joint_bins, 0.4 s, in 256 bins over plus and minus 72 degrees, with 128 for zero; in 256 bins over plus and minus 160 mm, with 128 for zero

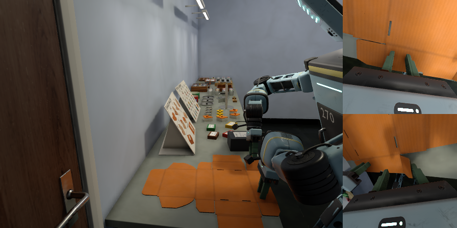R joints 88 59 -97 131 70 -54 74, 339 -153 61, 6 42 -91, 0 -91 -42, 60. L joints 85 25 -100 120 53 -86 99, 345 58 16, 17 0 -99, 0 -100 0, 30. Torso joints 470. Base. Camera 559 873 552, 13 -95 -27, -99 -13 -4

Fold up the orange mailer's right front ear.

133 108 127 123 131 116 141 143 128 128 128 128 128 128 128 70 128 128 128 128
